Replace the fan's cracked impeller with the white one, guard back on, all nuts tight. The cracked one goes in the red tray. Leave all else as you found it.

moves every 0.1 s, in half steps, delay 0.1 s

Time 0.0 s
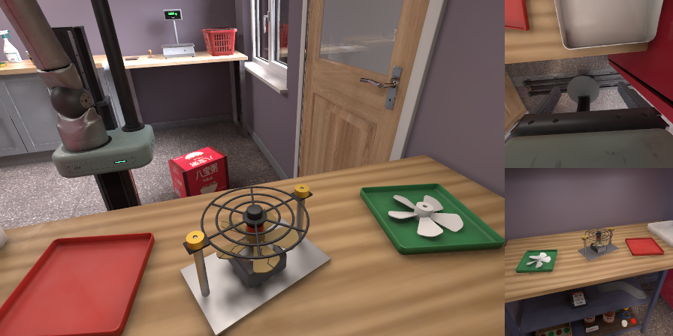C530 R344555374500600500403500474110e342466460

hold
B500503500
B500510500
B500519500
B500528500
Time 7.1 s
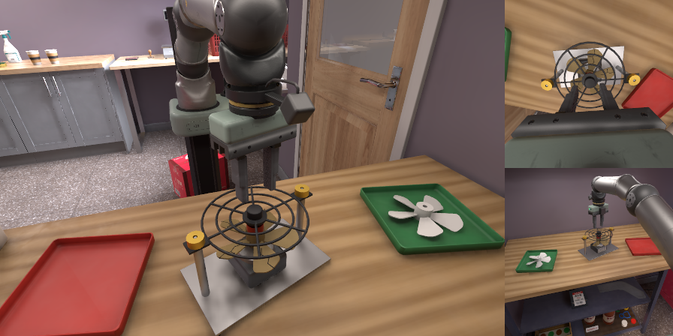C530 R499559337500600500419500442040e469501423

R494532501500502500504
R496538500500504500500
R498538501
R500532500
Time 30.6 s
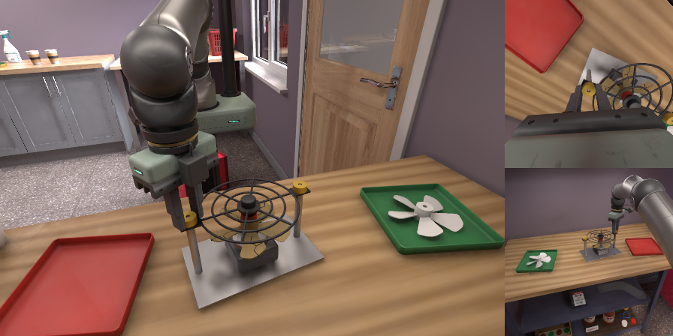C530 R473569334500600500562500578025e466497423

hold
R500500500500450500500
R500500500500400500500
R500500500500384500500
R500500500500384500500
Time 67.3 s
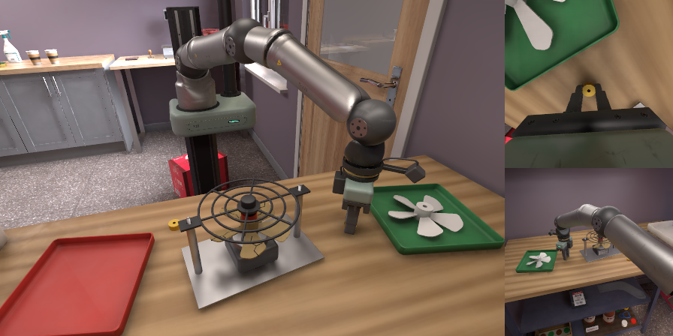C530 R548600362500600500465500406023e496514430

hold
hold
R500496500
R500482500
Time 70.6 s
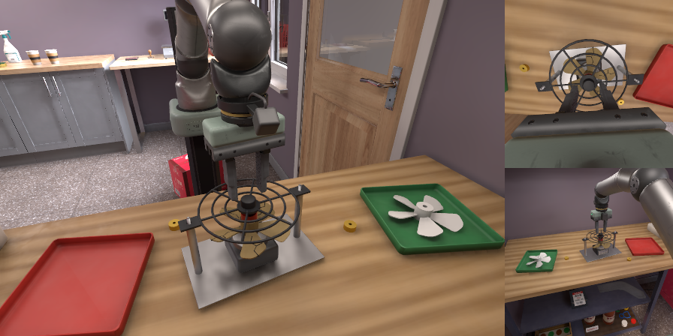C530 R496565345500600500409500459040e469487429

R500522500
R500510500
hold
hold
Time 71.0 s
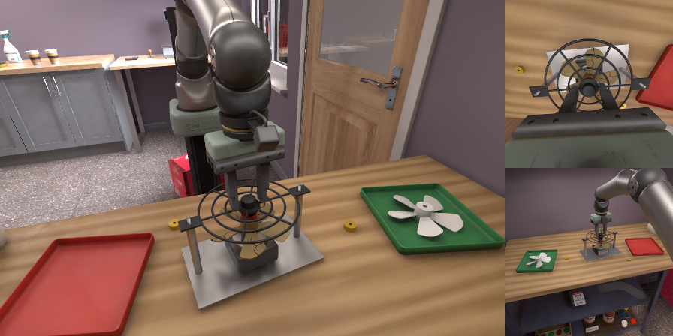C530 R496570345500600500409500459040e469489428

R500500500500500500460
hold
hold
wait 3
R500480500
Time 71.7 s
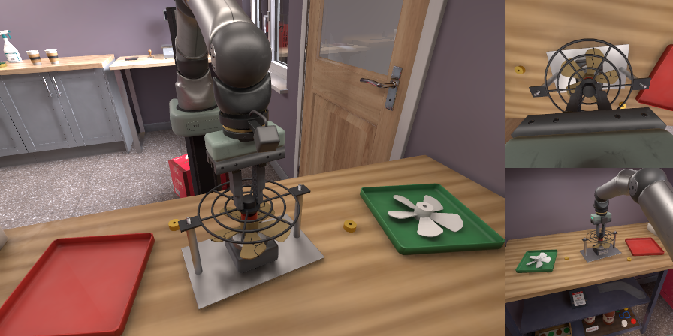C530 R496570345500600500409500459024e469489428

R501458502
R508440509500506500500
R518438522500512500500
R536460544500518500500
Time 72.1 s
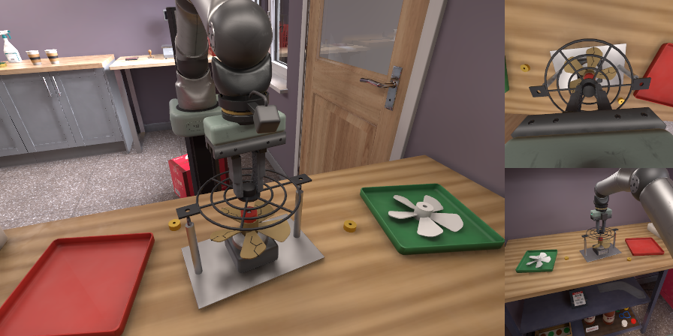C530 R496562346500600500408500461024e469486430

R554486565500522500500
R565504575501528502500
R566510581501532502500
R565512580500534500500
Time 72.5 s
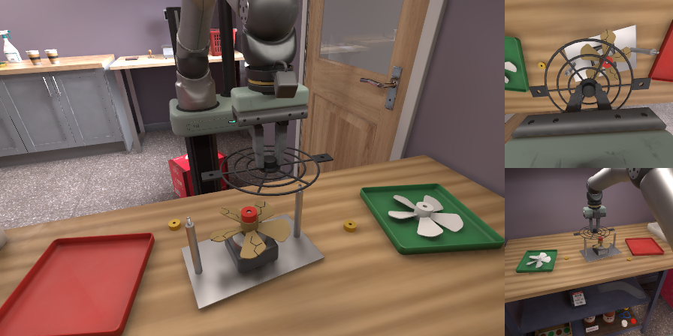C530 R507557358500600500403500477024e474476439

R565512580500534500500
R564514578500534500500
R563518576502536499500
R557534570502536499500
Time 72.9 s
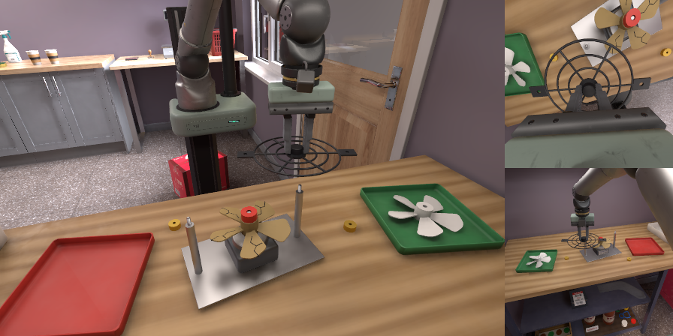C530 R521561376499600500400499503024e481469450

R550554558500534500500
R534580540500532500500
R516596518500532500500
R503600505500528500500
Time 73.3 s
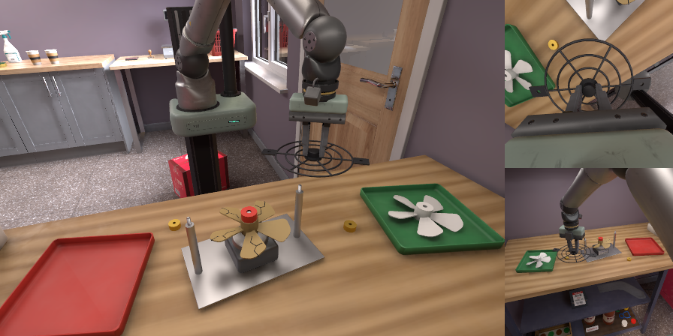C530 R532573389500600500404500529024e489470455

R501592502500522500500
R500576500500514500500
R500560500500506500500
R498540501499502498500
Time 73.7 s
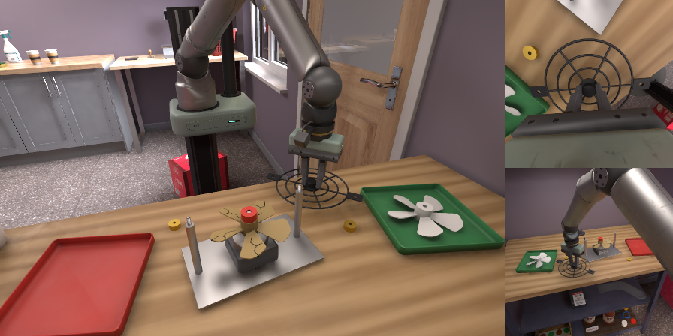C530 R533593390499600501411499546024e495479450

R500524500
R500510500500500500500
hold
hold
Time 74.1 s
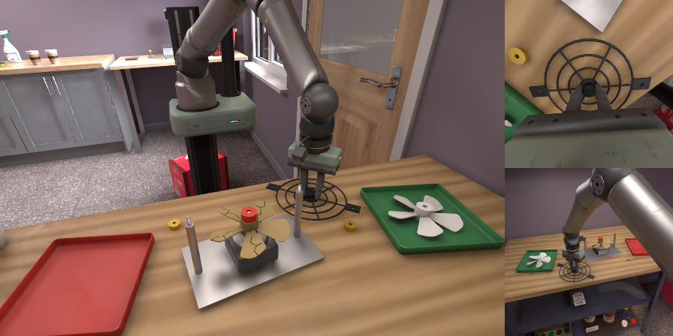C530 R533599390500600500411500547024e496482448

R500500500
hold
hold
hold
R500500500500500500516
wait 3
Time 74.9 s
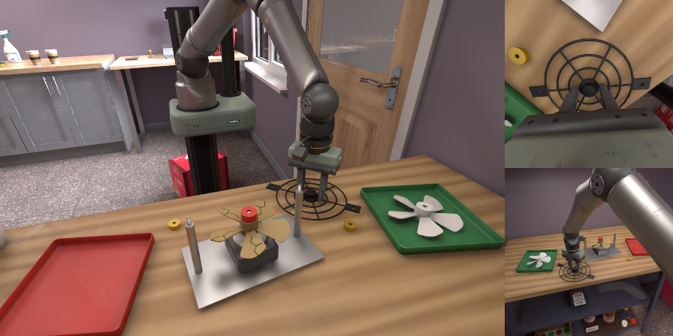C530 R533599390500600500411500547040e496482448

R500494500
R500478500500502500500
R496456498500514500500
R491432489500540500500
R482418478500564500500
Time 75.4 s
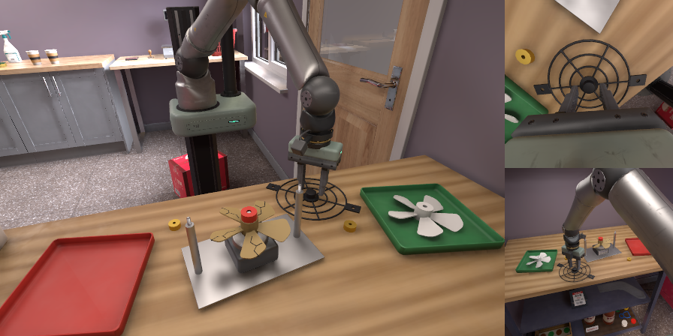C530 R532594390500600500414500551040e495479450

R470420462501580502500
R459430448501592502503
R448446438500598500500
R442460432500600500500
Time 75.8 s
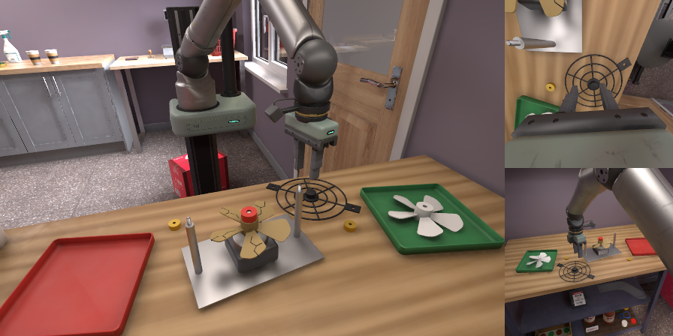C530 R526577382500600500457500590043e494474454

R440470429500602500500
R441476426500602500500
R438478426498598501500
R438480426498592501500
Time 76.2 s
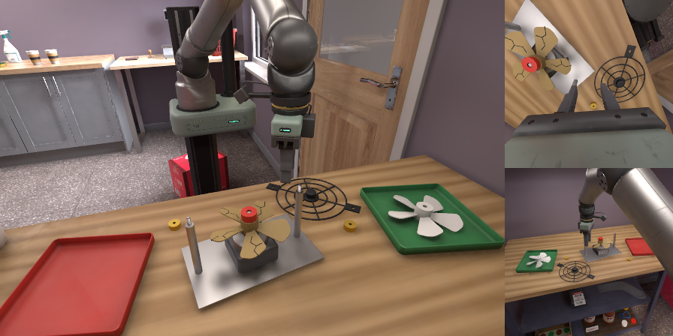C530 R513569366500600501533499595043e493479448

R443480430500580500500
R447484436500562500500
R456494447500540500500
R468502463500520500500
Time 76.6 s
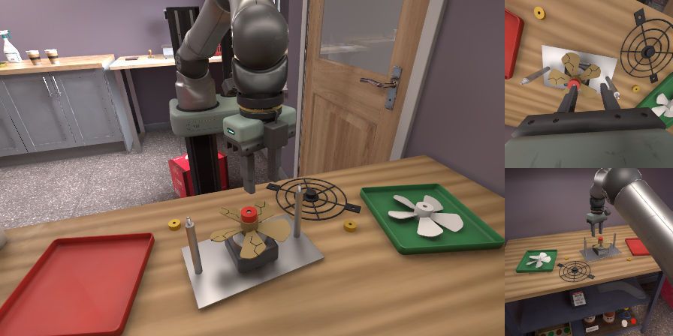C530 R500565350500600500581500559043e489488438

R483510480
R495512491498502501500
hold
hold
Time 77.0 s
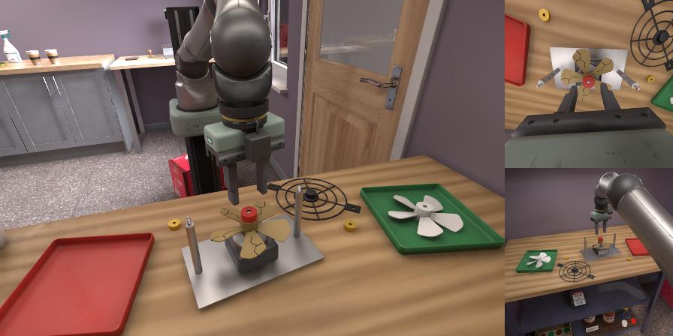C530 R496566345500600500586500551043e486493433

hold
R500500500
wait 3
R500514500
R500530500
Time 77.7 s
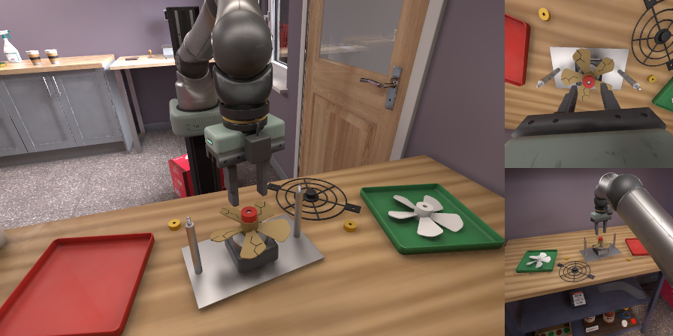C530 R496567345499600500586501551043e486493433

R500540500
R500538500
R500528500
R500518500
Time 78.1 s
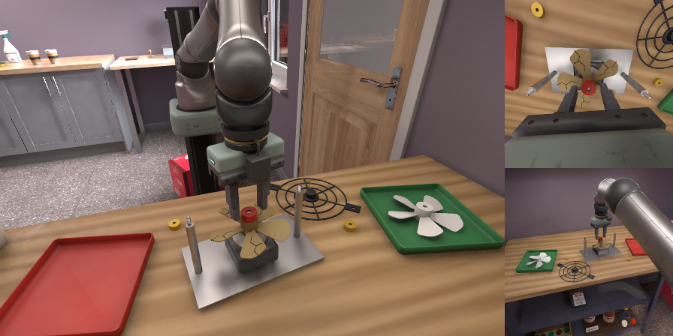C530 R496575345499600500586500551043e487495433

R500508500
hold
R499500498500500500460
R499500498500500500460
